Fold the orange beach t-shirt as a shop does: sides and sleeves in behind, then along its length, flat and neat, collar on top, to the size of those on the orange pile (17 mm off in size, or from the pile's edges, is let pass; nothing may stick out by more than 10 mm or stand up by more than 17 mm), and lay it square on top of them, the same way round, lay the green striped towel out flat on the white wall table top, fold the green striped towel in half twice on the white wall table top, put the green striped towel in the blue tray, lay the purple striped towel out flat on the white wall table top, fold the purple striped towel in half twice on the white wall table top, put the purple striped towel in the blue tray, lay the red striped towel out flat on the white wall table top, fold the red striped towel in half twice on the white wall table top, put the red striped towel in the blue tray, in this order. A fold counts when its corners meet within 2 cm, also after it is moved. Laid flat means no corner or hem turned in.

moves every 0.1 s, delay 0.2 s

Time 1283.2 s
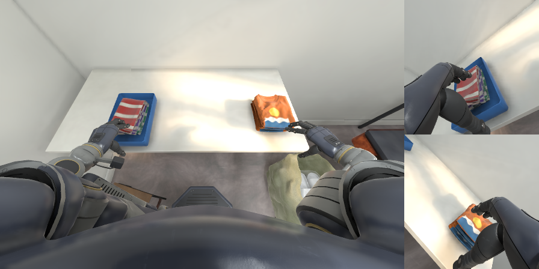C562 R591618308485593535465462586096t515488623i521602625m504606626r488606622l472604602e587600199 L425617310499595531500531405096t515512623i521397625m504394625r487393622l473397603e471625238 E500562

L499500500
hold
hold
hold
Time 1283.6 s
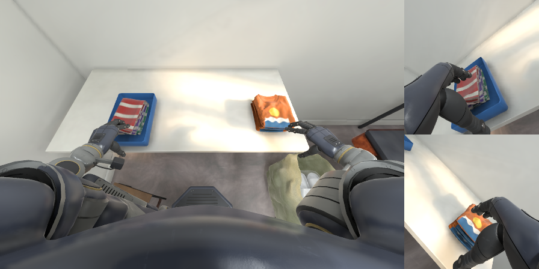C562 R591617308485593535465462586096t515488623i521602625m504606626r488606622l472604602e587600199 L425617310499595531500531405096t515512623i521397625m504394625r487393622l473397603e472625238 E500562

L499501500
hold
hold
hold
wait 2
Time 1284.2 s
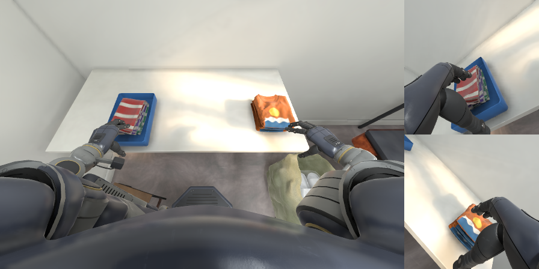C562 R591618308485593535465462586096t515488623i521602625m504606626r488606622l472604602e587600199 L425618310499595531500531405096t515512623i521397625m504394625r487393622l473397603e472625238 E500562

hold
hold
hold
hold
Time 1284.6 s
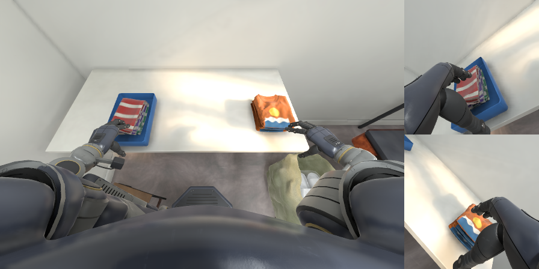C562 R591618308485593535465462586096t515488623i521602625m504606626r488606622l472604602e587600199 L425618310499595531500531405096t515512623i521397625m504394625r487393622l473397603e472625238 E500562

hold
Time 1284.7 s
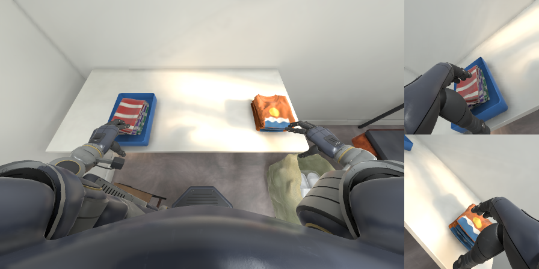C562 R591618308485593535465462586096t515488623i521602625m504606626r488606622l472604602e587600199 L425618310499595531500531405096t515512623i521397625m504394625r487393622l473397603e472625238 E500562

hold
hold
hold
hold
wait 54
done
